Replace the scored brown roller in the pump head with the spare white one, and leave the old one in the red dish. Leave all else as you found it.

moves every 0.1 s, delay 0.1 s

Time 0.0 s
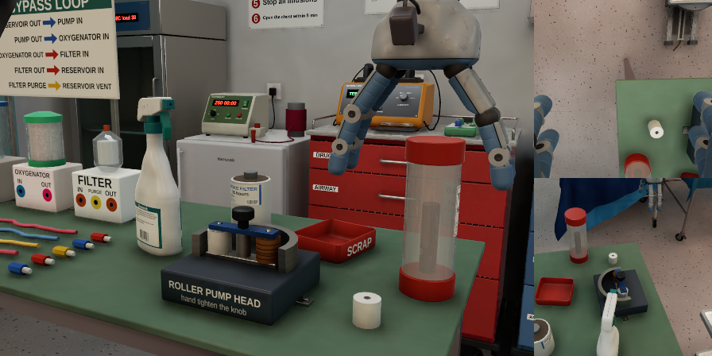C511 R537520372500600499411500545126t518426647i518574647m482574647r482426647e443459374

hold
B505500500
B519500500
B534500500
B543500500
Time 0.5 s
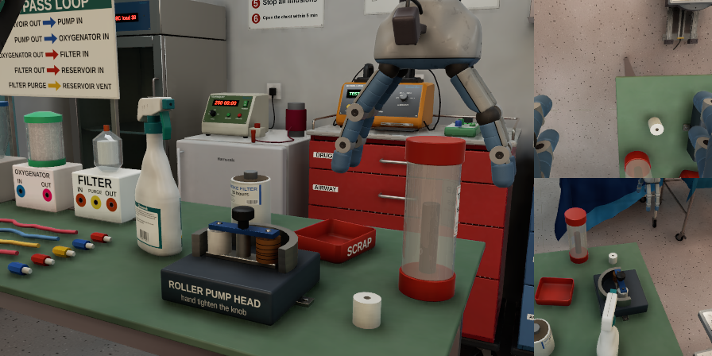C511 R539520376500600500411500545126t518426647i518574647m482574647r482426647e444459376

B539500500
B525500500
hold
hold
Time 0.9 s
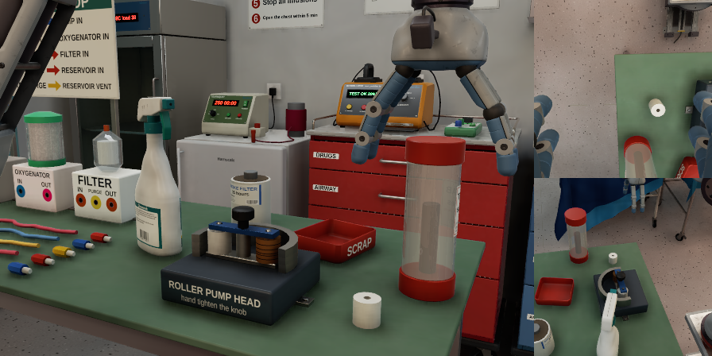C511 R545520388499600499411500545126t518426647i518574647m482574647r482426647e451459390

hold
hold
hold
hold
R487501512500514500500t500502500i500499500m500499500r500501500
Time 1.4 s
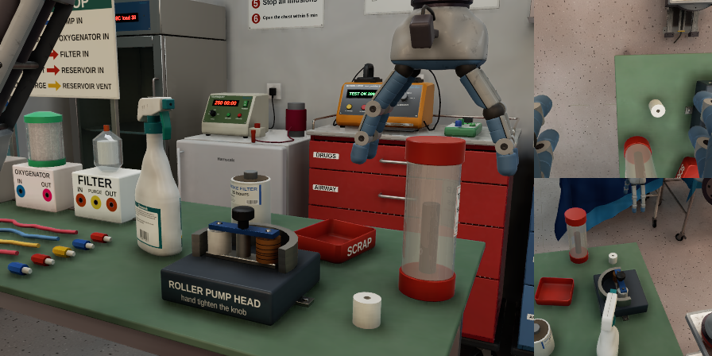C511 R544520387500600499411500545126t518426647i518574647m482574647r482426647e450459390

R472502525501529500500t500505500i500495500m500495500r500505500
R460502537500542500500t500508500i500492500m500492500r500508500
R457504542500549500500t500510500i500490500m500490500r500510500
R456504548500552500500t500510500i500490500m500490500r500510500
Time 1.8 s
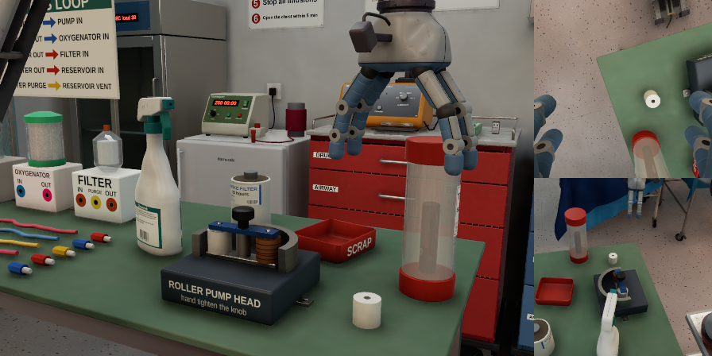C511 R537521394500600500426500567124t518430647i518570647m482570647r482430647e441455392

R457503548501553500500t500508500i500490500m500490500r500510500
R461504548501552501500t500505500i500489500m500489500r500511500
R463503547501551501500t500505500i500489500m500489500r500511500
R467504547501551501500t500506500i500489500m500489500r500511500
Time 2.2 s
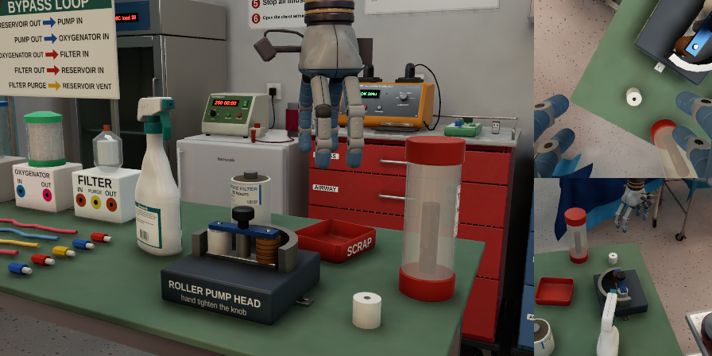C511 R518522415501600499498501600097t518443647i518555647m482555647r482444647e426450396

R468503546501551500500t500507500i500490500m500489500r500511500
R471504545501551501500t500508500i500489500m500489500r500511500
R471504545501552501500t500508500i500489500m500489500r500511500
R473504543501553501500t500508500i500489500m500489500r500511500
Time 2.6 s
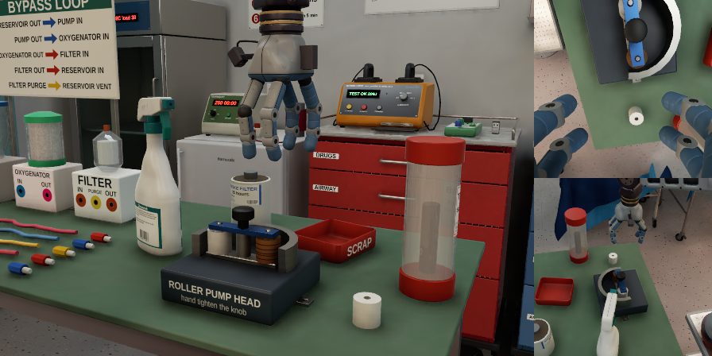C511 R506524432501600499557500582078t518450647i518544647m482544647r482456647e418448399

R474503541501553500500t500508500i500495500m500495500r500505500
R479503534501546501500t500509500i500495500m500495500r500505500
R483503527501538501500t500510500
R490502516500524501500t500506499i500489498m500489498r500511498
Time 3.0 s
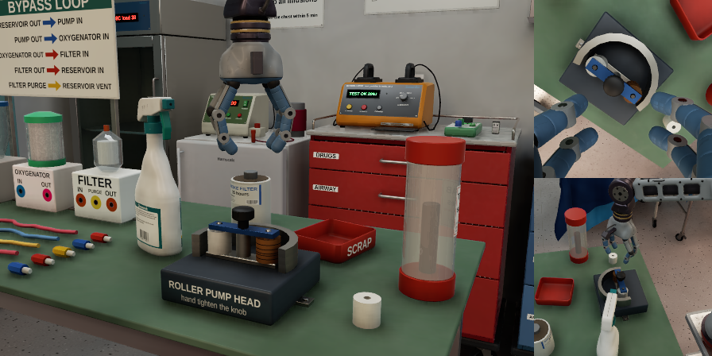C511 R494526450500600500599500516056t518462647i518533647m482533647r482467647e415448401

R496500506500510500500t500501500i500499500m500499500r500501500
R500500500t500502500i500501500m500502500
hold
R500501500500501500500i500502500m500502500r500498500
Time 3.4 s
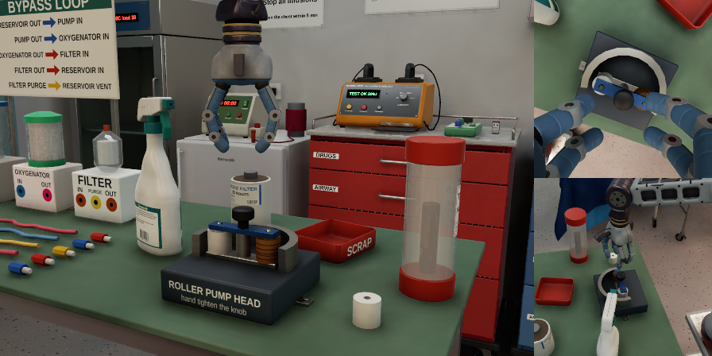C511 R491526454500600500600500494046t518467647i518529647m482529647r482471647e415448402

R503505499500519500500
R506511498500542500500
R508515496500556500500
R508516494500560500500
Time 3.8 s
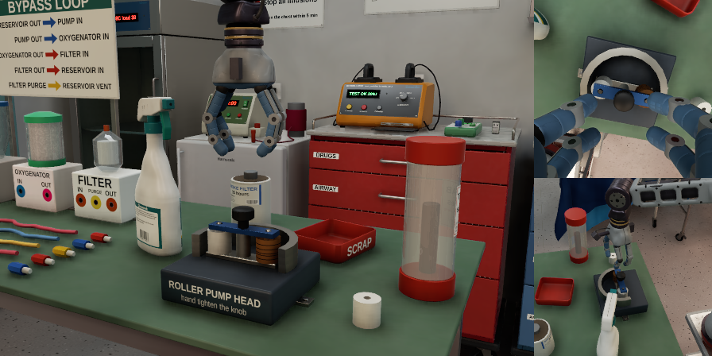C511 R492528454500600500595500468046t518469647i518531647m482531647r482469647e416448402

R507516492500560500500
R505516491500560500500
R502516491500561500500
R501516491500561500500
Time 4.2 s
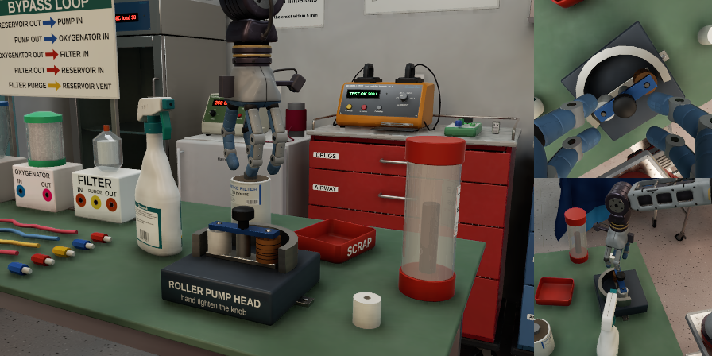C511 R495535451500600499539499408046t518469647i518531647m482531647r482469647e418448403

R499516490500560500500
R498515490500558500500
R497510494500541500500
R499504498
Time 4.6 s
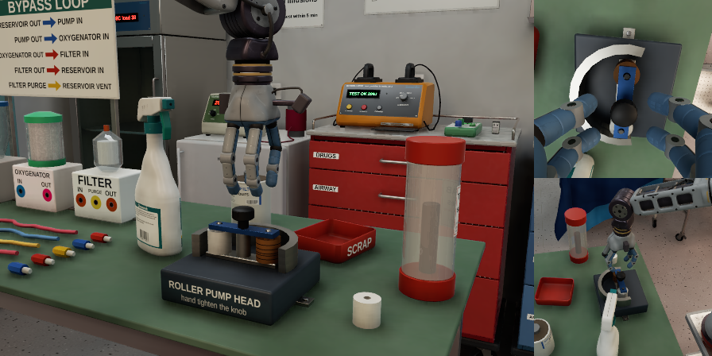C511 R495541448500600500466500406046t518469647i518531647m482531647r482469647e418448402

hold
R500500500500500500500
R500500500
R500501500t500502500i500499500m500499500r500501500
R500508499500506500500t500503499i500497499m500496499r500504499
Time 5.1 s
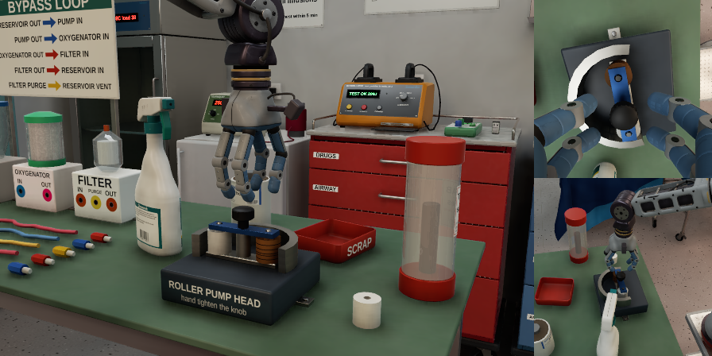C511 R495542447500600500443500418046t518469647i518531647m482531647r482469647e418448402

R499518498500514500500t500507499i500490498m500489498r500511498
R498522497500518500500t500501500i500499500m500499500r500501500
R498521498499516500500
R498514499500511500500
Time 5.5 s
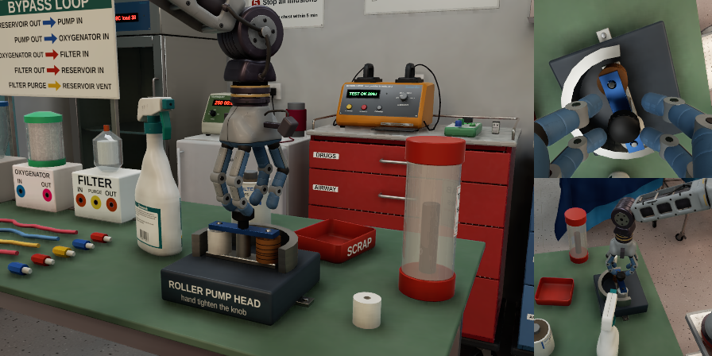C511 R494549446500600500428500430037t518473646i518526646m482525646r482475646e419449402

hold
hold
hold
R500500500499499500500t500501500i500499500m500499500r500501500
R501500500499497500500t500504500i500496500m500496500r500505500
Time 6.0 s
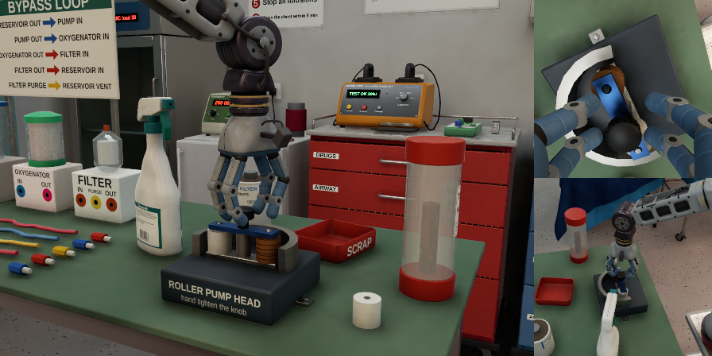C511 R494552446500600500424500435041t518472647i518529646m482528646r482472647e420449403

R501500500500496500500t500505500i500495500m500495500
R501500500500494500500t500505500i500495500m500495500r500505500
R501500501500491500500t500505500i500495500m500495500r500505500
R501500502500487500500i500495500m500501500r500501500
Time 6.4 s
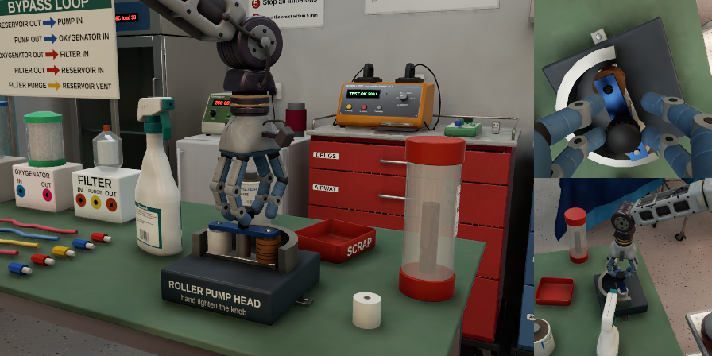C511 R494552446500600499428499431031t518477647i518524646m482525647r482475647e420449403

R502500503500478500500t500506498i500491497m500490497r500511497
R503500504500469500500t500513494i500480492m500477491r500523491
R503500505500462500500t500518492i500475488m500470487r500530486
R502500506500459500500t500511495i500484493m500473489r500527489
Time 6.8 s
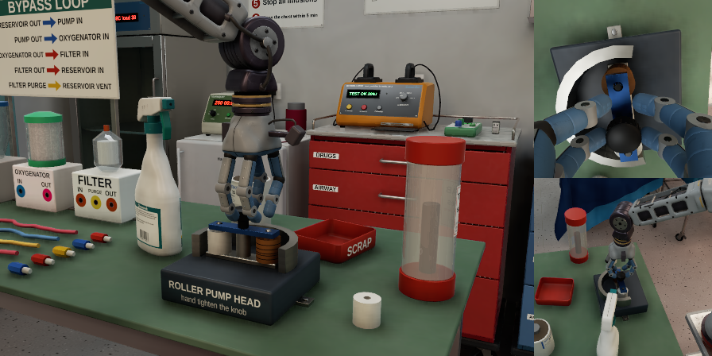C511 R495552447500600499451499413012t518485644i518513643m482523646r482478646e421449404

R501500507500457500500t500501500i500497499m500477491r500523491
R500499507500456500500t500488506i500516508m500496501r500503501
R499499506500456500500t500489505i500515507
R498500506500459500500i500513505m500495500r500504500
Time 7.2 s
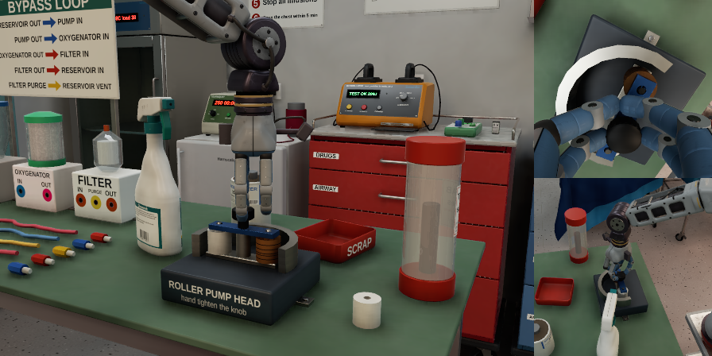C511 R495552449500600499509499400001t518489643i518506642m482523646r482478647e422450405

R499501504500474500500m500493499r500506499
Rr500507499
R500501500500498500500m500492498r500508498
Rm500492498
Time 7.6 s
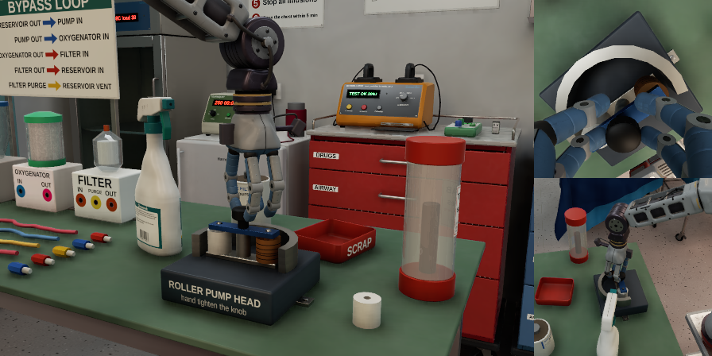C511 R495552451500600499546499411022t518481646i518519646m482523648r482477648e422450406

Rm500491498r500509498
R500501500500497500500t500498500i500502500m500492498r500507498
R498501503500478500500t500496500i500503500m500493498r500506498
R495501505500456500500t500497500i500503500r500506497
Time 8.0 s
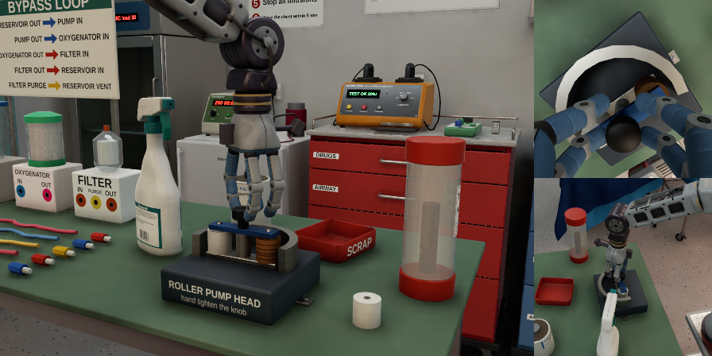C511 R495552451500600499548499412023t518480646i518520647m482523648r482477648e422450406

R493501506500444500500
R492500504500441501500m500493497
R491500503500441501500r500507498
R491500501500441500500
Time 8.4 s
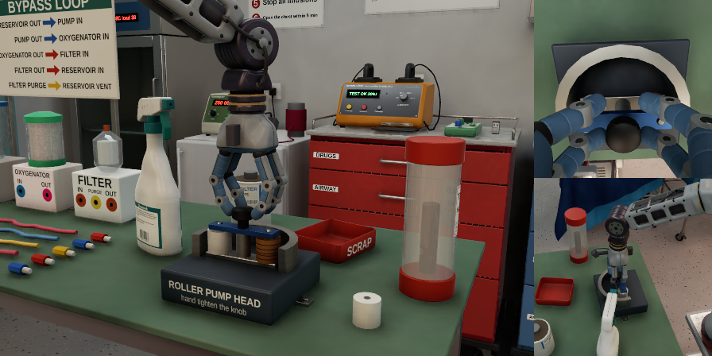C511 R493552453500600499593499464029t518478646i518522647m482523647r482477647e421450406

R491500499500441500500
R492500497500441501500
R492500495500441501500
R493500494500441500500
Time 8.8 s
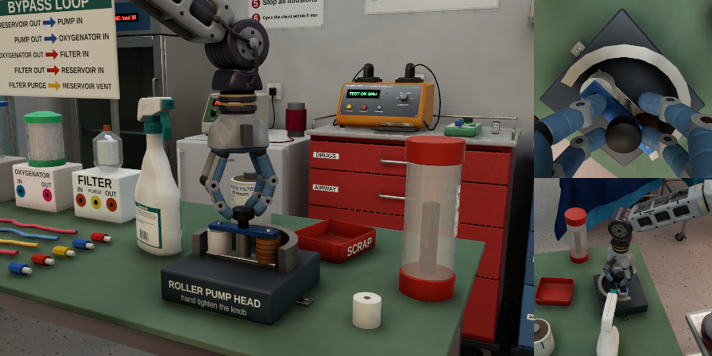C511 R489552453500600499590500545029t518478646i518522647m482523646r482477647e419449405

R495500493500441500500
R497500492500441500500m500492498
R498500491500441500500r500507498
R500499491499441500500
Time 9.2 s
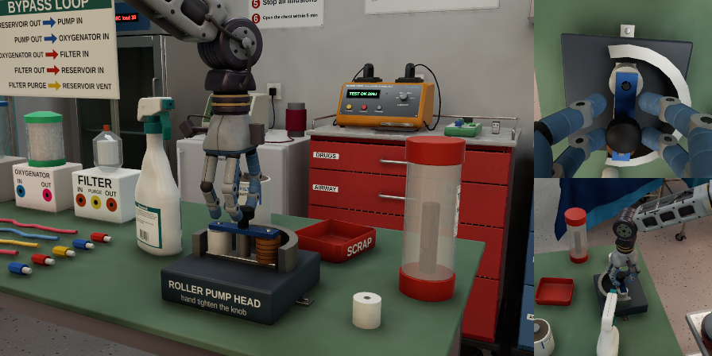C511 R487552450500600499527500596029t518478646i518522647m482523646r482477646e416448403

R502499491499441500500m500491498
R504500492499441500500
R505500493500441500500
R507500494500441500500
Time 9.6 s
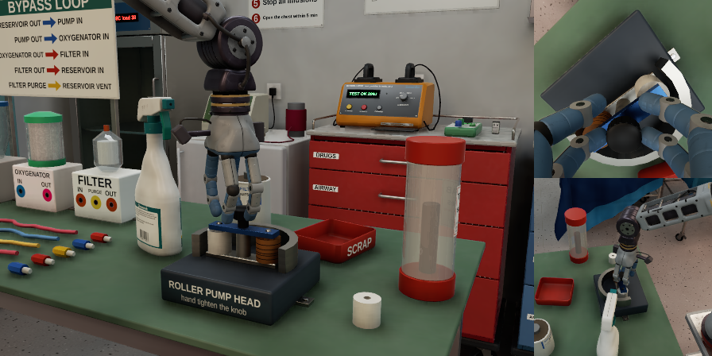C511 R487552447500600499447501585029t518478646i518522647m482524646r482477646e415448401

R508500495500441500500
R509500497499441500500
R509500499499441500500
R508500501499444500500m500491498
